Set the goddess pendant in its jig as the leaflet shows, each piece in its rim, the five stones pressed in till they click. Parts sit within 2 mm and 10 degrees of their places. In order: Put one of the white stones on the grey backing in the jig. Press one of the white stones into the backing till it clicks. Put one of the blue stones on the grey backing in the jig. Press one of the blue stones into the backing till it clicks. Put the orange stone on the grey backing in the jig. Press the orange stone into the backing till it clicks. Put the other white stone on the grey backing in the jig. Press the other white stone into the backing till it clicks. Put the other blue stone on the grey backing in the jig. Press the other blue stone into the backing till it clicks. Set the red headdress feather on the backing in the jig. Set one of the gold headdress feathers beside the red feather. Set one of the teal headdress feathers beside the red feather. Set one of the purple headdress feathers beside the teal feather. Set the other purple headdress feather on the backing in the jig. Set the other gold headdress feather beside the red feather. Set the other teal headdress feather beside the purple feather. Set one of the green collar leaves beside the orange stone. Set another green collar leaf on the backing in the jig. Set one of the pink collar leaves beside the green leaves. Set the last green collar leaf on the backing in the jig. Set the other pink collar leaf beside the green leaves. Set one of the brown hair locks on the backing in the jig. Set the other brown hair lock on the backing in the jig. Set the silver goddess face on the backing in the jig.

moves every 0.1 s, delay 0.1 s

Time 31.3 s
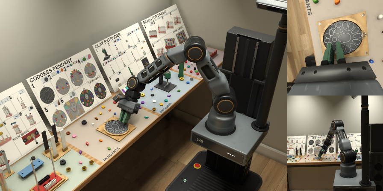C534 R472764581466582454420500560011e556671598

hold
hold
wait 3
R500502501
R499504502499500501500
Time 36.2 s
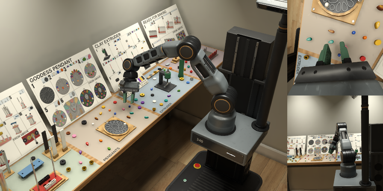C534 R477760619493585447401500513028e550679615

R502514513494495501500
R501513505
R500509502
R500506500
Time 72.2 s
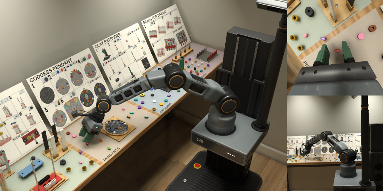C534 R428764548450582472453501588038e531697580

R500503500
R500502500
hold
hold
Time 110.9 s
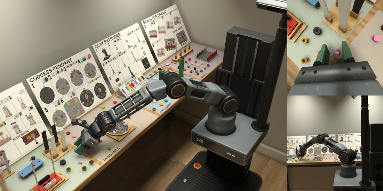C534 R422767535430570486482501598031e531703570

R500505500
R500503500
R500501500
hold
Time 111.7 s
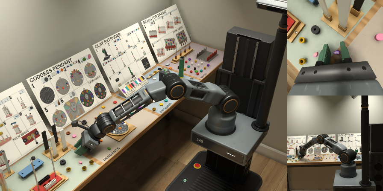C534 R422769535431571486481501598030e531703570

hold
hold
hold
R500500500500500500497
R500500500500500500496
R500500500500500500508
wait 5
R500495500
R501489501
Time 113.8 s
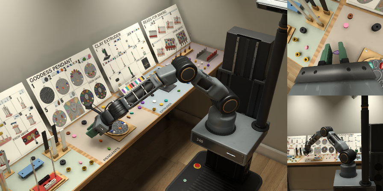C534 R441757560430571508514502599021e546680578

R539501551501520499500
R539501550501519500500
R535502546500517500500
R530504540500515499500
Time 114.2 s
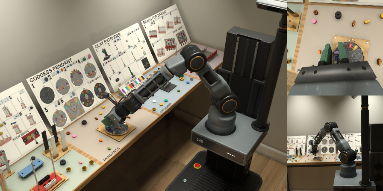C534 R455758579434571525537502593021e555672584

R522509528500511499500
R514513517501508500500
R506512508
R502509502
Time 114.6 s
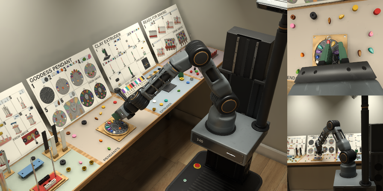C534 R463762590438571534550501587021e556671586

hold
hold
hold
hold
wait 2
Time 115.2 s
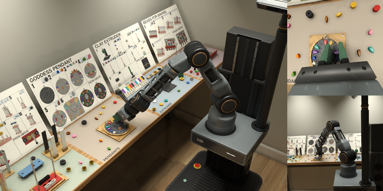C534 R464763590438571535550501586021e556672586

R499503500
R499506501500501499500
R499507501
R500506500
R500504500
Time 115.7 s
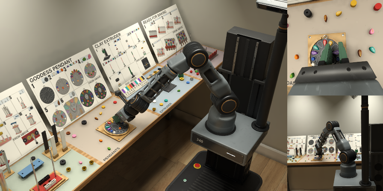C534 R463765590439571535551501586021e554673585

R500503500500500500510
R500501500500500500503
R500501500
hold
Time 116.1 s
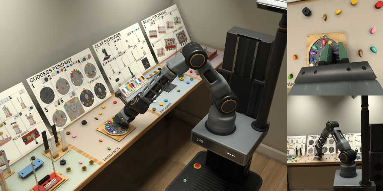C534 R463766590439571535551501586024e554673585

hold
hold
hold
hold
R500495500
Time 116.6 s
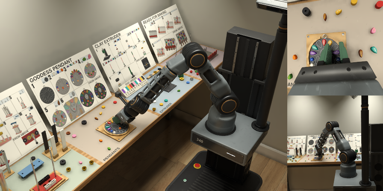C534 R463767590439571535551501586024e554673585

R500489500499500501500
R499483500
R498480502500499500514
R493484506500498498500
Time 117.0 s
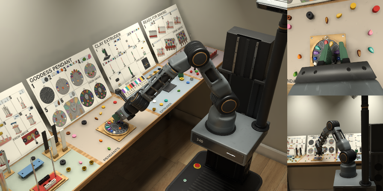C534 R463760590439571534550502586024e557671586

R488491510499497498500
R481498515498495497500
R477500519498493496500
R474500522498493496500
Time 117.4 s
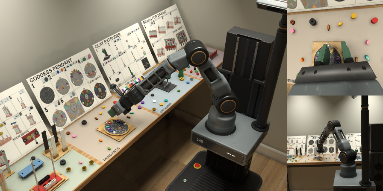C534 R454758598440575527543501590038e554672590

R474500522498493496500
R474501522498492496500
R474501522498492496500
R476503520498492496500
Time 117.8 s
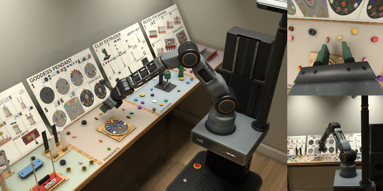C534 R442758607442579519533502594038e547678595

R479506517499493496500
R485511512
R491515507500498499500
R496512503
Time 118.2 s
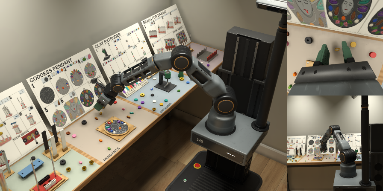C534 R437763611444581515528502596038e540684598

R499508501500499500500
R501505499
R501504499
R500502500
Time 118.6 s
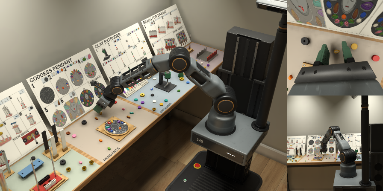C534 R437765611444581515527502596038e539685599

hold
R500500500
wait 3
R500504500500501499492
R501508501500503499500
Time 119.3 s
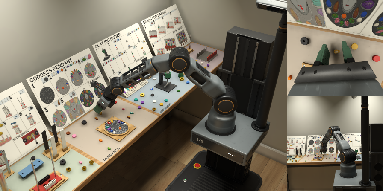C534 R437766612444581515528502596038e539686599

R501509500
R501507500
R500505500
R500503500
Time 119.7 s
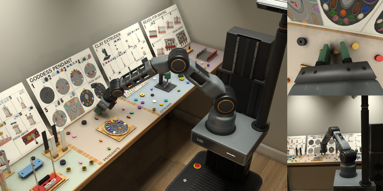C534 R437769612445582516530501595030e538687599

R500501500
hold
R500500500500500500490
hold
hold
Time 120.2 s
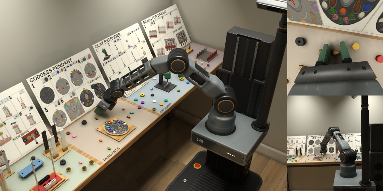C534 R437770612445582516530501595030e538687599

hold
R500500500
hold
hold
R500500500500500500497
R500500500500500500496
R500500500500500500508
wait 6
R500495500
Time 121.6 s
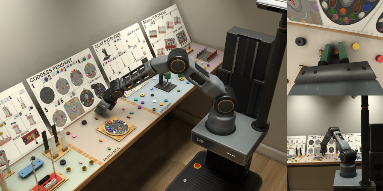C534 R437770612445582516530501595021e538687599

R500489499
R501480498501504500500
R503476495501509500500
R506478490500517500500
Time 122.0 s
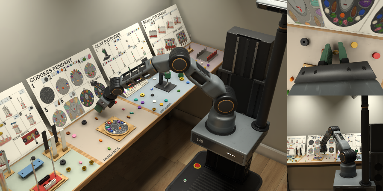C534 R437762611446582520536501593021e540684597

R509485485500525500500
R511493480500532500500
R513498478500537500500
R514501477500538500500
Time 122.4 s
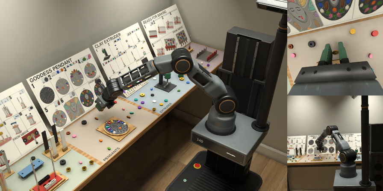C534 R442758603460582540573502569021e540684589

R514500476501538500500
R515500475501539499500
R516501475500538499500
R515503476500535500500
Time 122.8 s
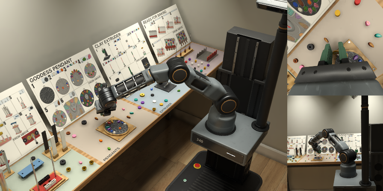C534 R449758592488582556598501519021e534693581

R512504479500530500500
R508509485499521499500
R505512492499513499500
R503511496500506500500
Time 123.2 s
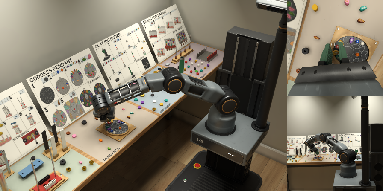C534 R453761586508582556599500486021e529702578

R501508498
R500505500
hold
hold
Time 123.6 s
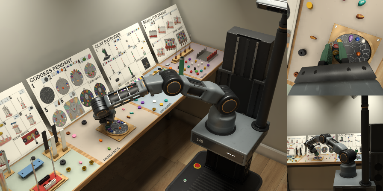C534 R453764585508582556599501485021e529703577

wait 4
R500503500500499500500
R500506500
R500506500
R500505500
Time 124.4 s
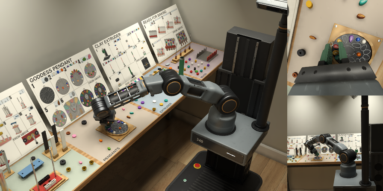C534 R453765586508582556599500485021e528703577

R500504500
R500503500499500500510
R500501500499500500503
hold
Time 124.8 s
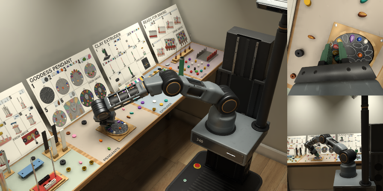C534 R453767585508583556599500485021e528704578

hold
hold
hold
hold
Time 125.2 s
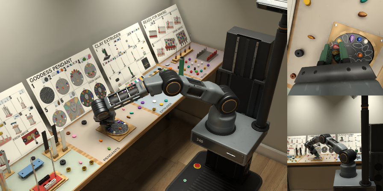C534 R453767586508583556599500485024e528704578

hold
R500495499
R500490500
R501483501
R503481503500500500514
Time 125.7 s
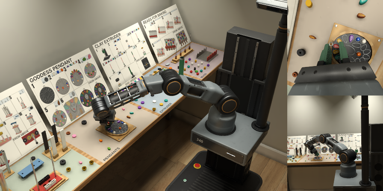C534 R453763586508583556599500486024e529702578

R509485509499500500500
R517493518497500501500
R526498527496500501500
R534499534495500501500
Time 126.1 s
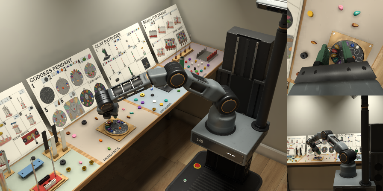C534 R460759593507585553599501486038e535691582

R537500537494500501500
R538501538493501501500
R535503535494501500500
R530506530495500500500
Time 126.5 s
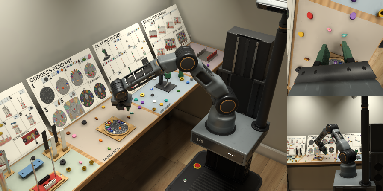C534 R475760609506589545599501485038e548677591

R521511521497500500500
R513514513498500500500
R505513506
R502509502
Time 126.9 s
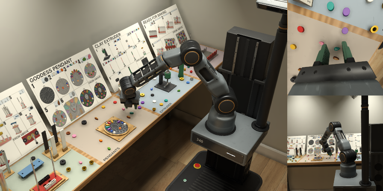C534 R482765616505591541599501485038e551675595

R500505500
R500503500
R500502500
hold
